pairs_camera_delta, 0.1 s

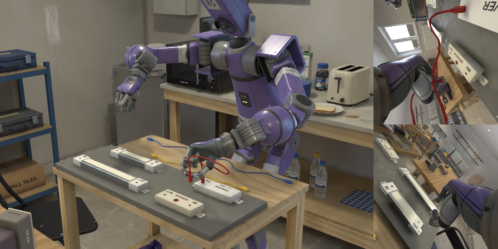R -225 -43 1773, -22 95 21, -39 11 -91, 12, tips 17 28 106, 17 66 108, 7 43 74, -10 40 66. L 2 147 1352, -54 67 -51, 78 17 -60, 1, tips 18 -35 106, 19 -56 108, 6 -45 63, -11 -43 56. Base. Camera 689, -1 -95 -31

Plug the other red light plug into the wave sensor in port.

R: position x=+0 y=+0 z=+0 grip=+1 thumb thumb_x=+0 thumb_y=+0 thumb_z=+0 index index_x=+0 index_y=+0 index_z=+0 middle middle_x=+0 middle_y=+0 middle_z=+0 ring ring_x=+0 ring_y=+0 ring_z=+0 | L: position x=+1 y=+20 z=+6 rotation rx=+1.1 ry=-0.1 rz=+0.3 grip=-1 thumb thumb_x=+1 thumb_y=-5 thumb_z=-2 index index_x=+0 index_y=+5 index_z=-2 middle middle_x=+0 middle_y=+1 middle_z=+1 ring ring_x=+0 ring_y=+0 ring_z=+0 | base forward=+0 left=+0 turn_left=+0.0
